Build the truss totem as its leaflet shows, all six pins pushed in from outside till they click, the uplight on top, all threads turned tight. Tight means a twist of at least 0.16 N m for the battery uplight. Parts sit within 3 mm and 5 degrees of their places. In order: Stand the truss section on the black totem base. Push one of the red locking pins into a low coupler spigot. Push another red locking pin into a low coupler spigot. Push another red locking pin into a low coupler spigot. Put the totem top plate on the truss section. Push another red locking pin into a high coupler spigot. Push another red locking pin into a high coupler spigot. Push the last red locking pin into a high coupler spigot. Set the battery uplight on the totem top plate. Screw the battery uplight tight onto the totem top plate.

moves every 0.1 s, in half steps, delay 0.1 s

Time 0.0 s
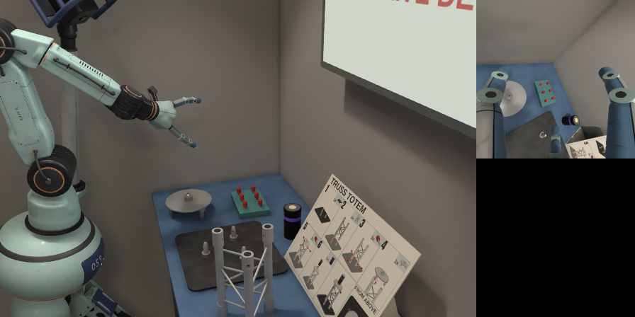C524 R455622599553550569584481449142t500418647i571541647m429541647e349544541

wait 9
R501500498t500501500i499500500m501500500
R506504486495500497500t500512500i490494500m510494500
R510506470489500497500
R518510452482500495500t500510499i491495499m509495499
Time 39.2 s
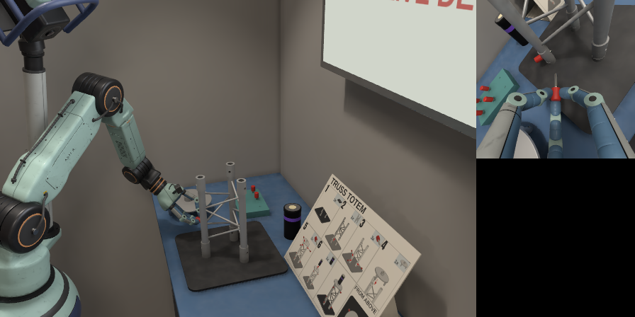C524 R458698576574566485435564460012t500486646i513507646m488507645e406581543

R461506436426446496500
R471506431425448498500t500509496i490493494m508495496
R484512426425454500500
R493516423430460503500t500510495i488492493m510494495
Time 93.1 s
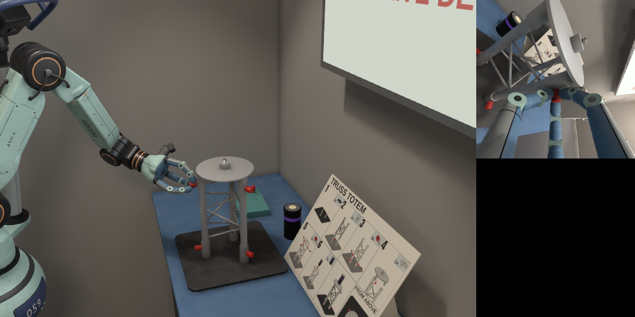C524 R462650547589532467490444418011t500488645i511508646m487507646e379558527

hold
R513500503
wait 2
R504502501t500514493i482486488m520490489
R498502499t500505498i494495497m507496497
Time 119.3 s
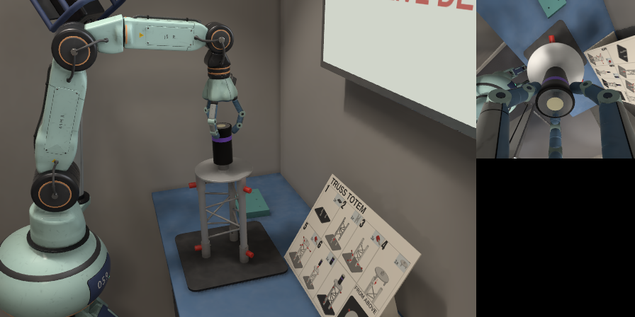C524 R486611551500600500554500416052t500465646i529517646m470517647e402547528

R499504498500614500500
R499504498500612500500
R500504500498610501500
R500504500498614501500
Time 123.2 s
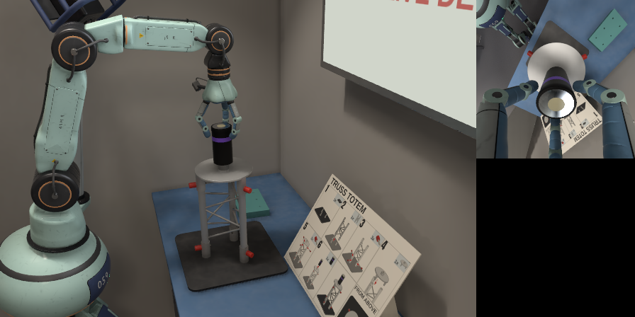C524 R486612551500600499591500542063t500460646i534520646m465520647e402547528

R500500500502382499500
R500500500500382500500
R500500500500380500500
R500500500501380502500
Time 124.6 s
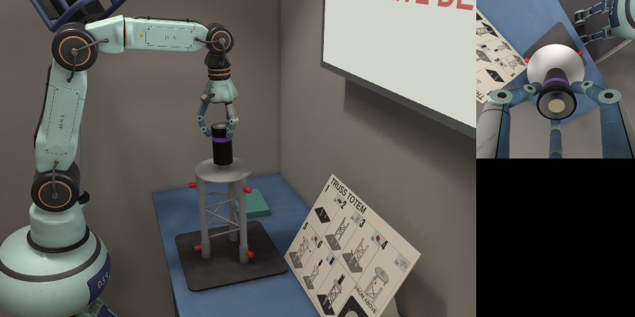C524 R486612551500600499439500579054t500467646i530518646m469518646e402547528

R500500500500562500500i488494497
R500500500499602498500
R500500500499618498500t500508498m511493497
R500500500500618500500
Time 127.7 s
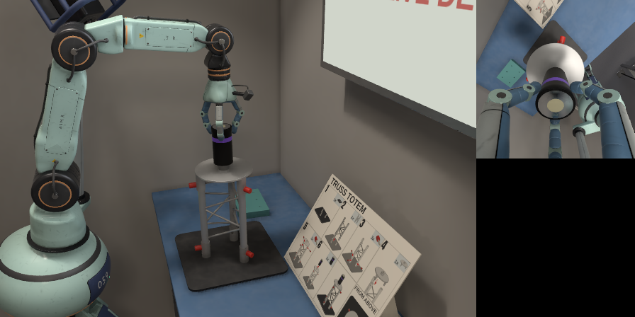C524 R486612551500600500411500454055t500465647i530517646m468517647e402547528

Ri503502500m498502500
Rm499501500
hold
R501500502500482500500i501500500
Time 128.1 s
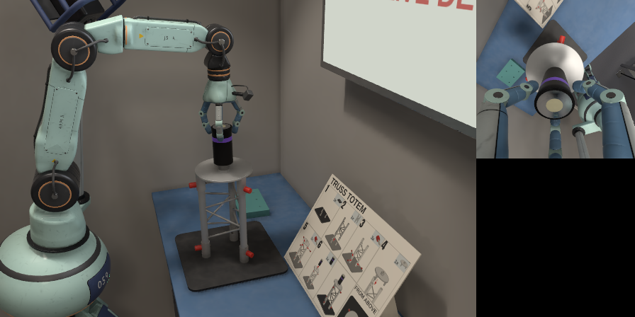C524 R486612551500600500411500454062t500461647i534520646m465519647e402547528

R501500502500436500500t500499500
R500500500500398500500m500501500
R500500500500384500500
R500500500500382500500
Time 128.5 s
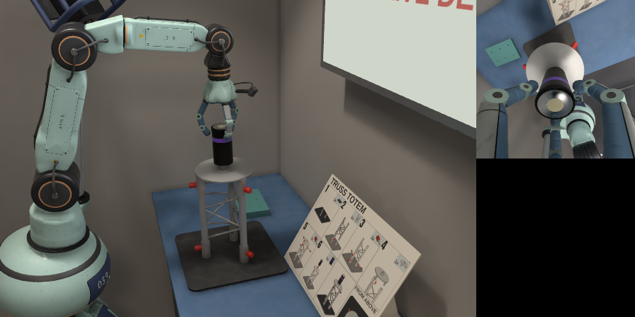C524 R486612551500600500447500415063t500460647i534519646m465520647e402547528

R500500500501380502500
R500500500502382501500
R500500500502384501500
R499500498500382500500
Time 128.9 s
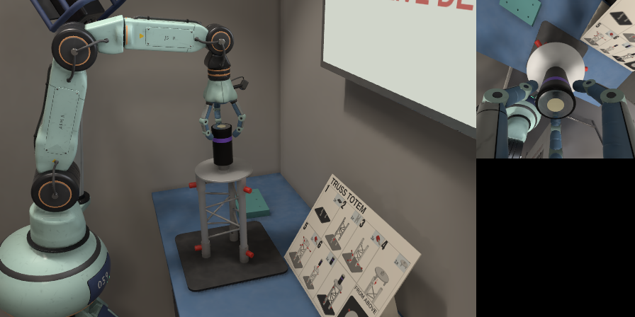C524 R486612551500600500533500405063t500460647i534519646m465520647e402547528

R500500500500380500500
R500500500501380502500
R502500499502380501500
R502500499502382501500
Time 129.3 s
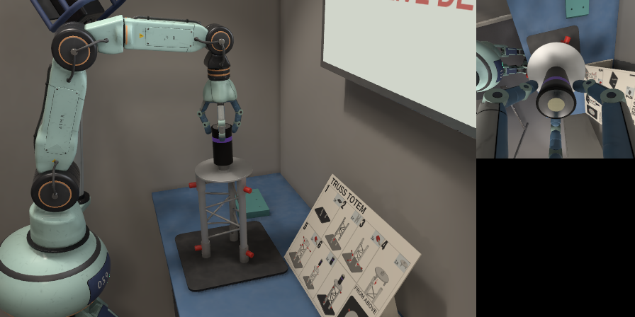C524 R486612551500600499594500466063t500460647i534519646m465520647e402547528

R500500500500382500500
R498500501500382500500
R498500501501382502500
R500500500501382502500
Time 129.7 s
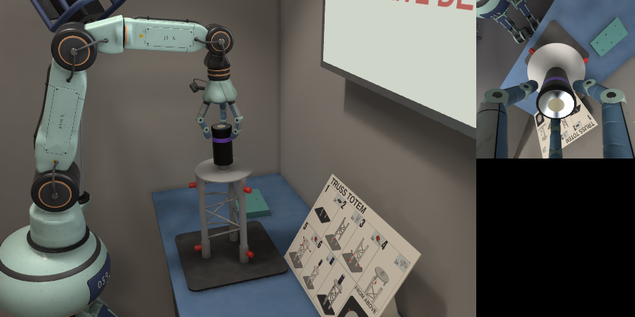C524 R486612551500600500586500551063t500460647i534519646m465520647e402547528

R502502499502380499500
R500500500502382499500
R500500500500382500500
R500500500500380500500
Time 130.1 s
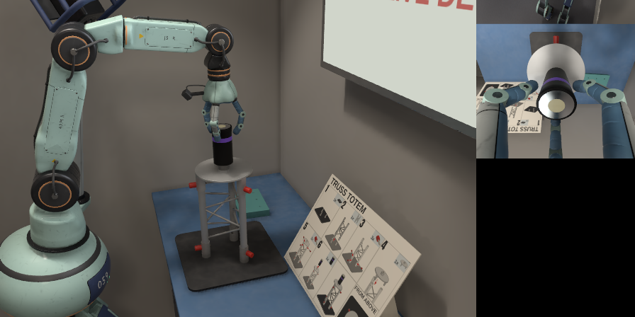C524 R486612551500600500514500599063t500460647i534519646m465520647e402547528

R500500500501382502500
R500500500501400502500t500505500i496498500m504497500
R500500500500446500500
Rt500505500i496498500m504497500
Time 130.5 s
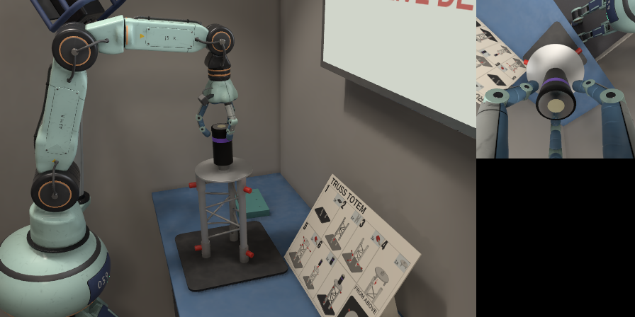C524 R486612551500600500441500581059t500463647i533519646m467519647e402547528

R500500500500498500500t500505500i496498500m501500500
R500500500t500505500i496498500
Rt500503499i497498499m505498499
Rt500506498i492495497m510495497
Rt500509497i488493496m515492496
R500500500500518500500m513493496
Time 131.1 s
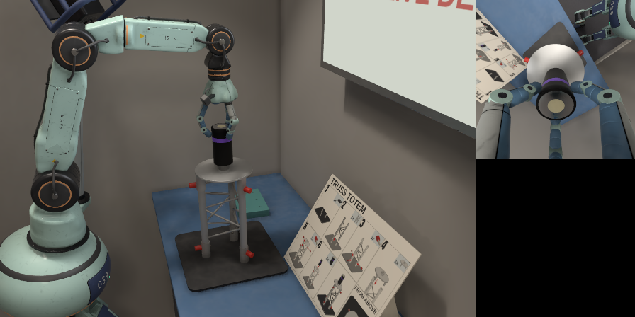C524 R486612551500600500439500579053t500466647i530517646m469518647e402547528

R500500500500564500500
R500500500499602498500
R500500500499618498500i488495496m512492496
R500500500500618500500
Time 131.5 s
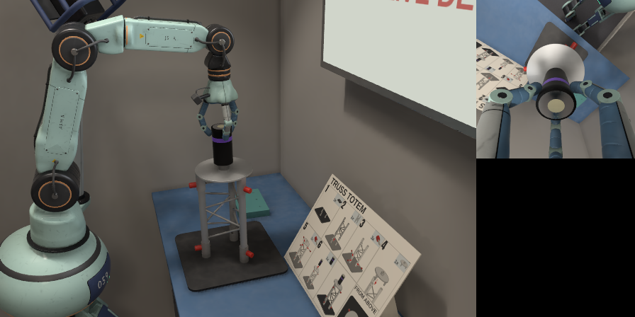C524 R486612551500600500477500597052t500467647i530517646m470518646e402547528

R500500500498620501500
R500500500498620501500
R502500499499620498500
R501500498499618498500
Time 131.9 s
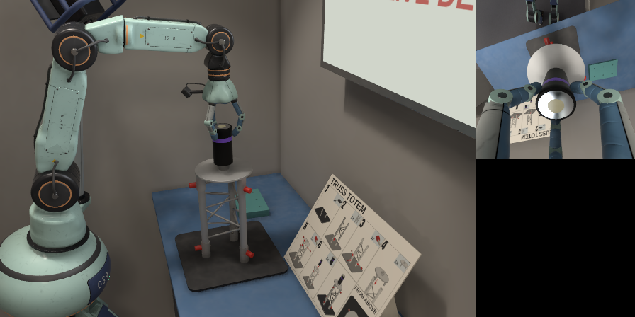C524 R486613551500600499561501579052t500467647i530517646m469517646e402547528

R499500498500618500500
R502500499500618500500
R502500499498620501500
R500500500498620501500
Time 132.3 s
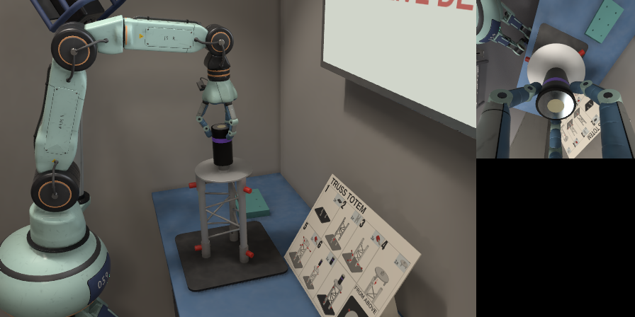C524 R486613551500600500600500503052t500467647i530517646m470517646e402547528

R499500498498618499500
R499500498498618499500
R499500498499618498500
R499500498500620500500
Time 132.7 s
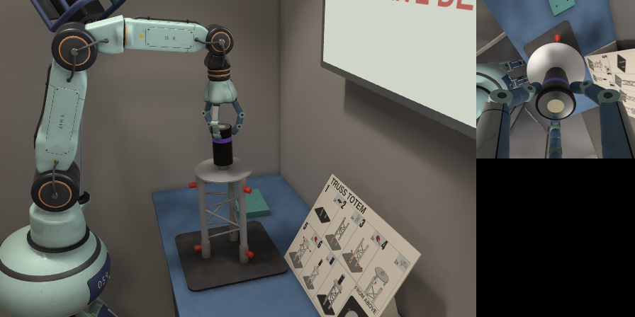C524 R486613551500600499566499424052t500467647i530517646m470517646e402547528

R499500498500620500500t500509497i487496497m511492496
R500500500498620501500
R500500500498620501500
R498500501498618501500
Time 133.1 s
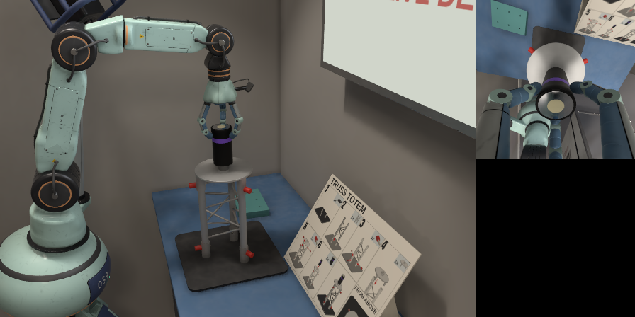C524 R486613551500600500482500402052t500467646i530517646m469517646e402547528

R498500501498618499500
R498500501498600501500
R498500501500556500500
hold
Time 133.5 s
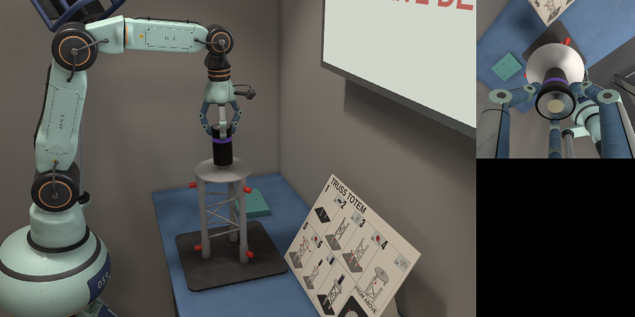C524 R486613551500600500415500447052t500466646i529517646m469516646e402547528

R498498499500502500500
Ri489495497m513494496
R500500500t500506498i493497498m508496498
Rt500501500i499499500m501499500
Rt500498500i502501500m499501500
Rt500496500i503502500m497502500
Rt500496500i503502500m497502500
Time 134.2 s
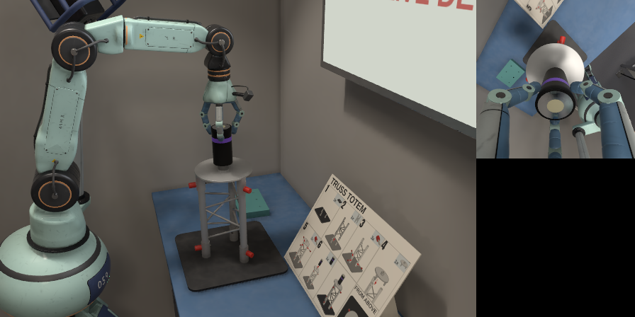C524 R486613551500600500411500454056t500464646i531518646m467517647e402547528

hold
Rt500498500i502501500m499501500
Ri502501500m500501500
R500500500500482500500
R500500500500438500500
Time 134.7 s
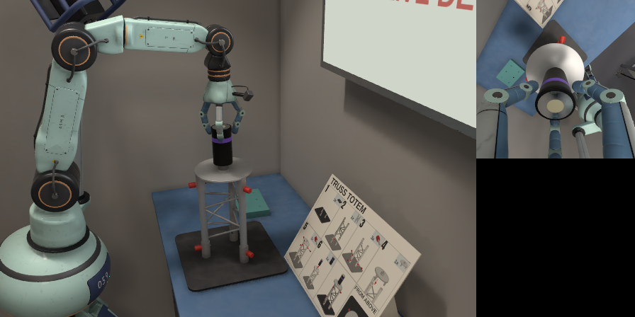C524 R486613551500600500411500454062t500461646i533519646m465519647e402547528

R500500500500400500500m500501500
R500500500501386502500
R500500500501382502500
R500500500502384499500
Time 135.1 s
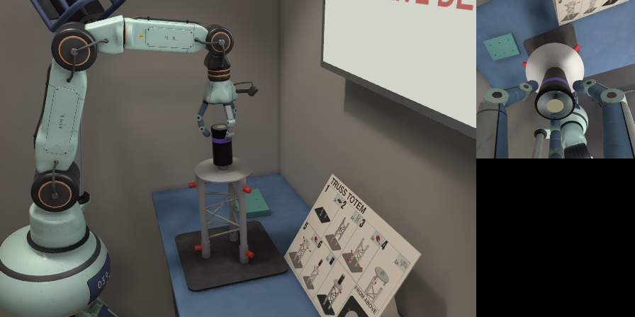C524 R486613551500600499457499410063t500460646i534520646m465520647e402547528

R500500500502382499500
R499500498501384502500
R500500500501384502500
R500500500502384501500
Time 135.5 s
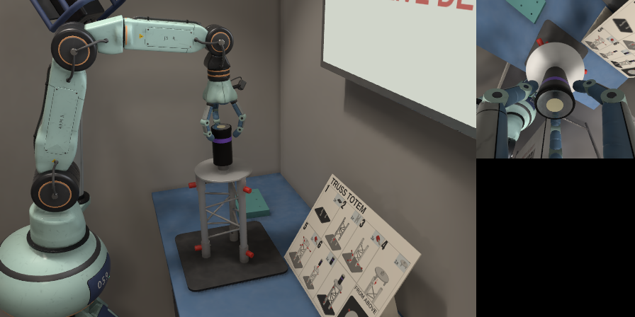C524 R486613551500600499541499409063t500460646i534520646m465520647e402547528

R500500500502382499500
R500500500500382500500
R500500500500384500500
R500500500501384502500
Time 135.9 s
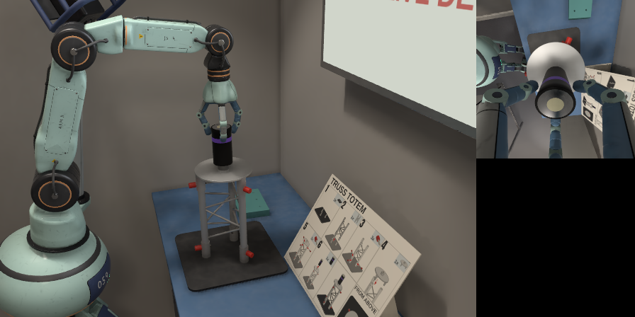C524 R486613551500600500596499473063t500460646i534520646m465520647e402547528

R500500500501386502500
R500500500501382502500
R500500500502400499500t500505500i496498500m505498500
R500500500500446500500
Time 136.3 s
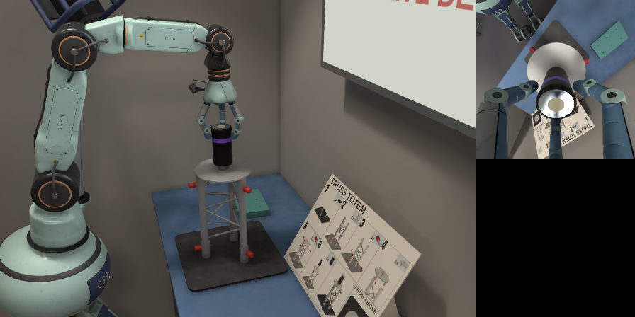C524 R486613551500600499583500556063t500460646i534520646m465520647e402547528

Rt500505500m504497500
R501500502500498500500t500505500i501500500m504497500
Rt500499500m504497500
Rt500502499i497498499m503499499
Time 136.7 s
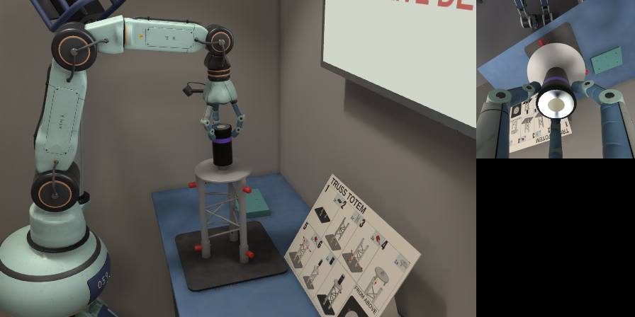C524 R486613551500600499567500574055t500465647i532519646m470517647e402547528

R500500500t500506498i492495498m507496497
Rt500510497i488493497m511494496
R500500500500518500500t500510497m512493496
R500500500500564500500
R500498500500600500500i489494497
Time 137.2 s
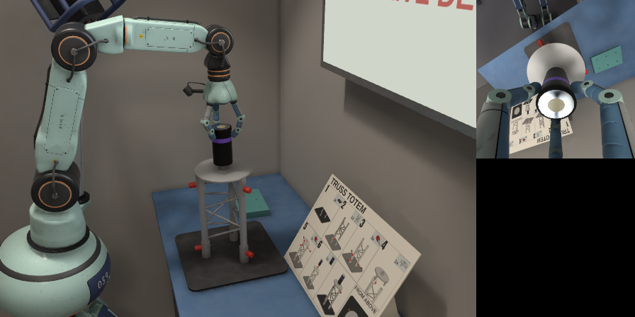C524 R486613551500600500571500571053t500466646i531518646m471517646e402547528

R500498500498616501500
R500500500498618499500
R500500500499614498500
R500498500500616500500
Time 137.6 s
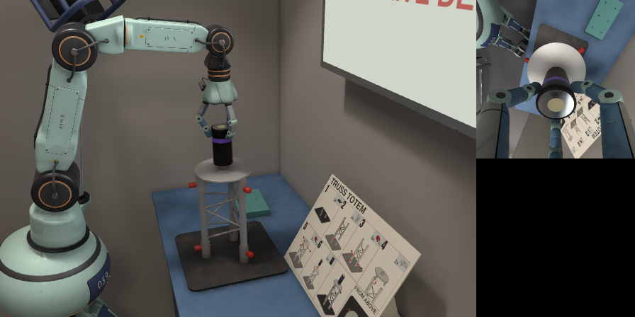C524 R486613551500600499600500498052t500466646i531517646m471517646e402547528

R502498499500618500500
R502500499498618499500
R500500500498618499500
R500500500500616500500m510492496
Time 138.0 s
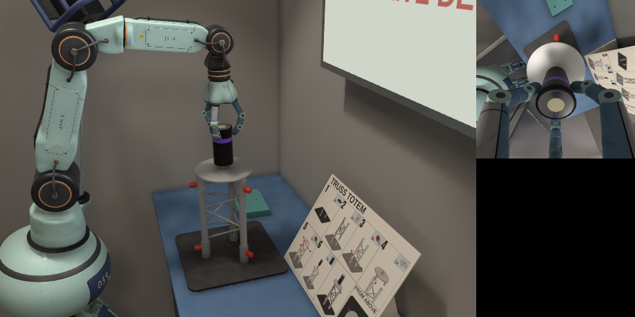C524 R486613551500600500563500422052t500466646i531517646m471517646e402547528

R501500498500616500500
R501500498498608501500
R500500500498586501500
R500500500498566501500
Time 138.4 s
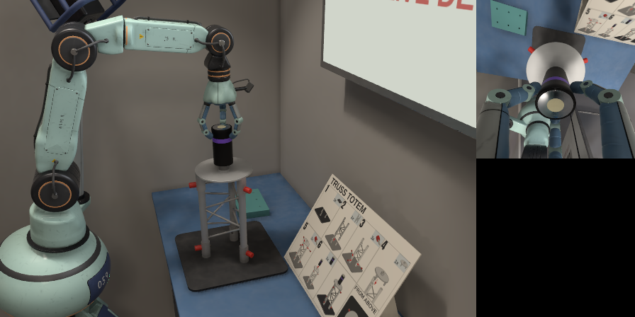C524 R486613551500600500483500401052t500465646i530517646m471516646e402547528

R499498498499558498500
R501498498499558498500
R501500498498558501500
R502500499498560501500
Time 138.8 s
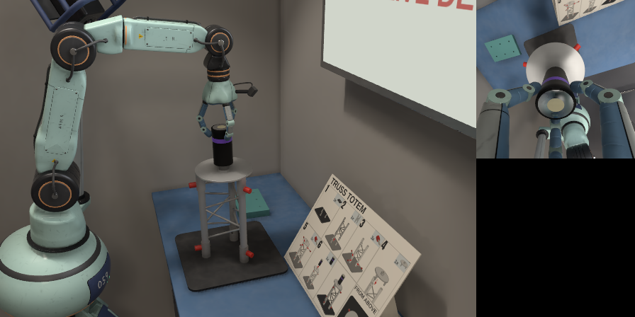C524 R486613551501600500441500419052t500466646i531516646m471517646e402547528

R502500499500560500500
R499500498500550500500t500510498i487499497m508489496
R499498498500528500500
R502500499500494500500t500510498i487500497m506485496
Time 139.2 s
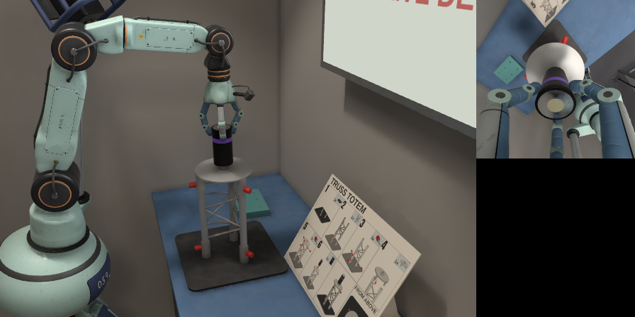C524 R486613551500600500414500450052t500465646i531514646m473520646e402547528

hold
R500500500i489499497m507484496
hold
Ri491499498m508485496
Rt500508498i493499498m506489497
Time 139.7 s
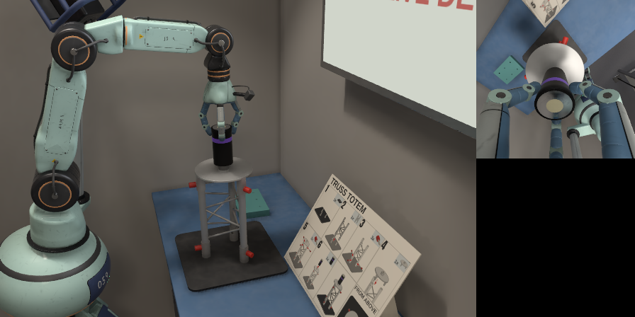C524 R486613551500600500415500447054t500464647i529516646m470519646e402547528

Rt500503499i498500499m502496499
Rt500499500i501501500m499501500
Rt500497500i503502500m497501500
Rt500495500i504502500m496502500
Rt500494500i506504501m494502500
Rt500496500m496501500
Rm497500500
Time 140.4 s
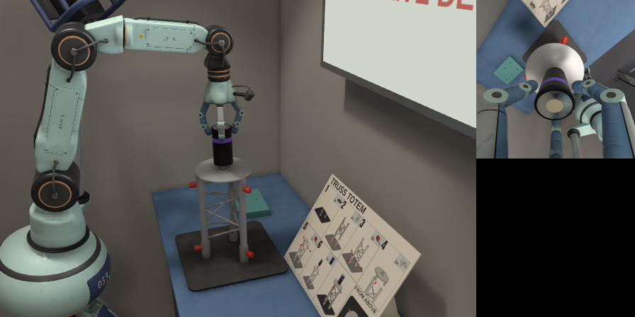C524 R486613551500600500415500447065t500458647i534519646m466521646e402547528

R500498500
R500484500
R500468500t500494500i505503500m494503500
R498454501t500489500i510506500m490506500
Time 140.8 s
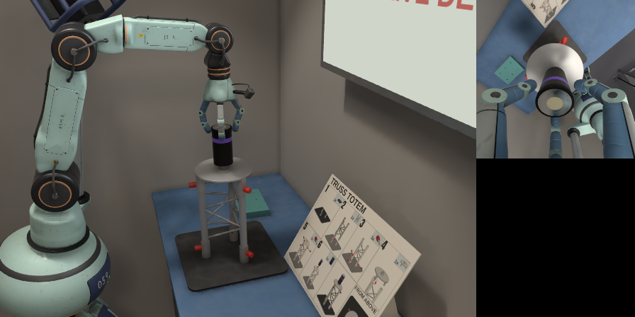C524 R486611551500600500415500447068t500457647i536521647m464521646e402547528

R495450497m491505500
R475460492501502498500t500495500
R451474489502504493500
R424486488504502484500
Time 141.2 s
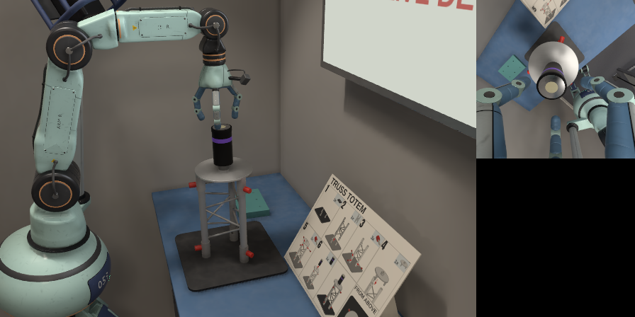C524 R483602550502600500414502448089t500447647i546526647m455526646e399546527

R406492491506500476500
R412492491507498473500
R430490488505498474500
R455492488502498479500
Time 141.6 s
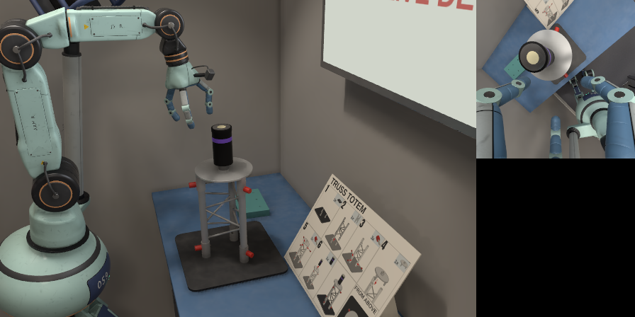C524 R465599548520598505417519448089t500447647i546526647m454526646e374543519

R473496491502498485500
R484498494502500491500
R491498496501500496500
R497498497499500498500
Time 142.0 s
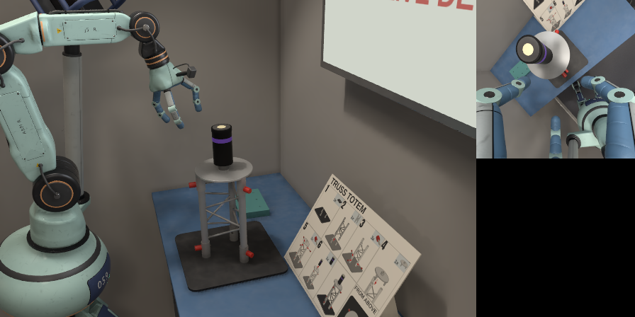C524 R460598546530595506419529448090t500447647i546526647m454526646e359545514

hold
R500500500
hold
hold
